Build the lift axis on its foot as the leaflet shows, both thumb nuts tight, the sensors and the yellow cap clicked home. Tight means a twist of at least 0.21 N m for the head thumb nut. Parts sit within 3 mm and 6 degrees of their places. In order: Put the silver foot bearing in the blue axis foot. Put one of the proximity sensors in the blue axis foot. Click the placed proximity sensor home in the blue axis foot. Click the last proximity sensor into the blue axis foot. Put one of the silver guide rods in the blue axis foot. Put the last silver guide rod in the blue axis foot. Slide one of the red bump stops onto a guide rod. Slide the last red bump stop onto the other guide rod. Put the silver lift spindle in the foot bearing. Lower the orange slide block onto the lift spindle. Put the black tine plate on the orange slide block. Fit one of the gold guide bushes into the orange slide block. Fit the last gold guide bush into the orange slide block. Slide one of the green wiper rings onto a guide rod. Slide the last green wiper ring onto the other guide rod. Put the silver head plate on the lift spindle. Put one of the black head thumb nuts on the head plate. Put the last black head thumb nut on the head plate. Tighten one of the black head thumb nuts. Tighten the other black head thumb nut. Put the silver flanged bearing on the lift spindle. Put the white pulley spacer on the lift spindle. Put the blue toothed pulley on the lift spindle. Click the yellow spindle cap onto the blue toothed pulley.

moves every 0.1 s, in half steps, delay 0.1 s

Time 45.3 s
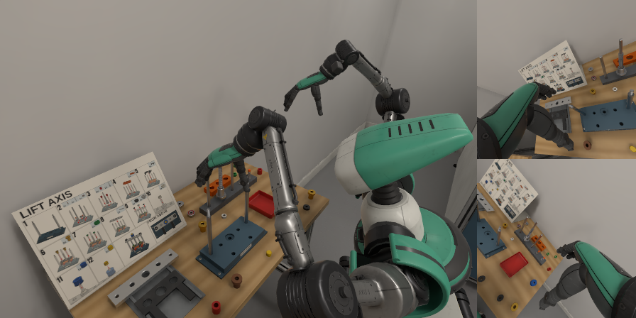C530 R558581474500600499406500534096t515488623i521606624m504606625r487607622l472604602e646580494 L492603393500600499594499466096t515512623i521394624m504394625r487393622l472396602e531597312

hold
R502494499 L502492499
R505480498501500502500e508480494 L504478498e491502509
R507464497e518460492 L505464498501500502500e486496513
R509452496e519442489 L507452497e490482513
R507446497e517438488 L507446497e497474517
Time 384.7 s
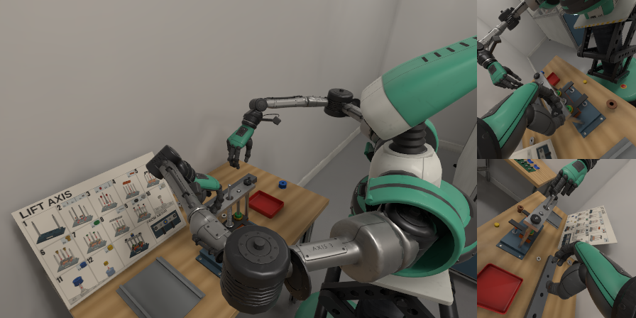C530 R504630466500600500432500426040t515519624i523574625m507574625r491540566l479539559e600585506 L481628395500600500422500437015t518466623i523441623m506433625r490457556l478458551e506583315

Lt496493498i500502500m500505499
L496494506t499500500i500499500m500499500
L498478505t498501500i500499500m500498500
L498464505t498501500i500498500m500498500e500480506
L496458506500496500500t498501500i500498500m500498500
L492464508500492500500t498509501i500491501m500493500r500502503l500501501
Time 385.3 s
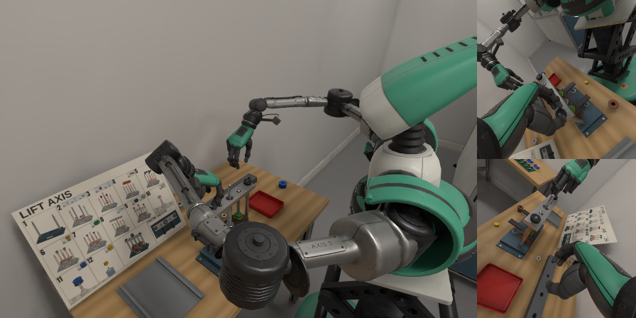C530 R504630466500600499432500426040t515519624i523574625m507574625r491540566l479539559e600585506 L481624396500600500422500437018t519468623i524439624m507432625r490457556l478458551e506581316

L478468520500478500500t498511501i500490501r500502506l501502506
L461466536500462500500t498509501i500491501m500496500r500502506l500501504
L448462552500448500500t498505500r500500503l500501503
L441456562500440500500r500500502l501501503
L445458560501442502500i500499500r500500502e496474536
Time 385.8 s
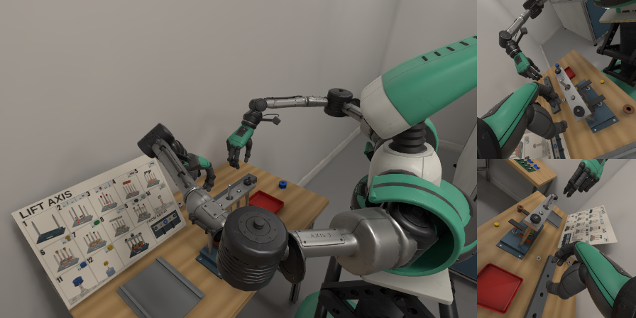C530 R504630466500600499432500426040t515519624i523574625m507574625r491540566l479539559e600585506 L473615404500600500441500419038t516479624i524427625m507425625r490460562l478460555e505577321

L454464550503452501500i500499500r500500502e500470530
L465474534503464501500r500500502l500500502e499480524
L477482523501476502500r500500502
L489494511501488502500
Lr500500501
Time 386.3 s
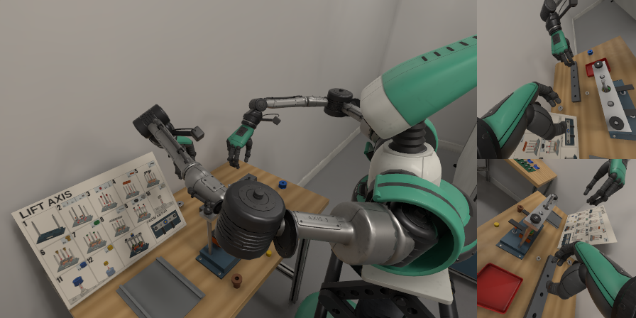C530 R504630466500600499432500426040t515519624i523574625m507574625r491540566l479539559e600585506 L462607415500600500477500403040t515480624i524426625m507425625r490460565l479461559e505572329

hold
hold
B501503505
B503512519
B505523536
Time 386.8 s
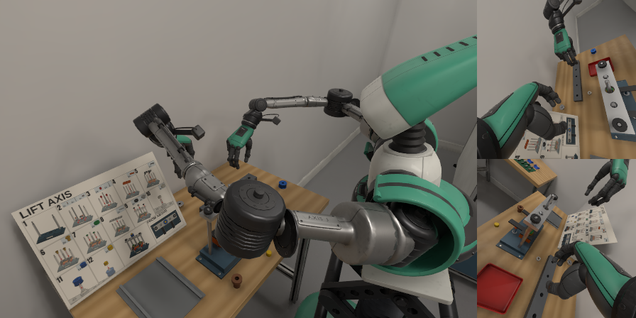C530 R504630466500600499433500426040t515519624i523574625m507574625r491540566l479539559e599585506 L461607415499600500479500402040t515480624i524426625m507425625r490460566l479461559e505572328

B506532550
B507536556
B507533552
B505525539
B503513521
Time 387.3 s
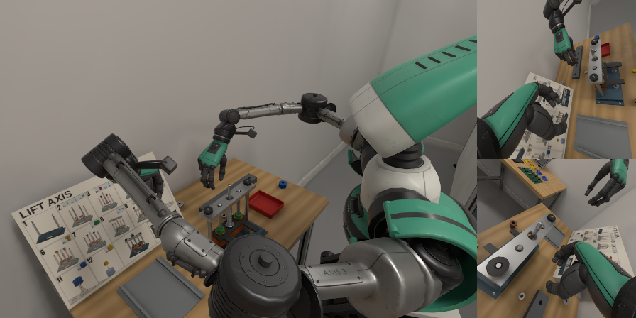C530 R481631431501600500447500415040t515519624i523574625m507574625r491540566l479539559e568585489 L447607374500600501496501400040t515480624i524426625m507425625r490460566l479461559e506572298

hold
hold
hold
hold
hold
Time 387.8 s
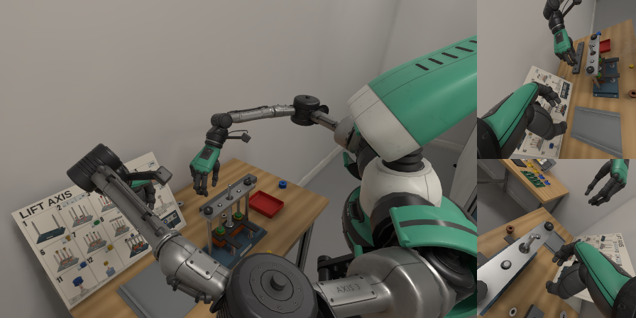C530 R478631426500600499450500414040t515519624i523574625m507574625r491540566l479539559e562585484 L447607368499600500500500400040t515480624i524426625m507425625r490460566l479461559e507572291

hold
hold
hold
Rt500498500i500503501m500499500
Rt500491501i498511502m499487492
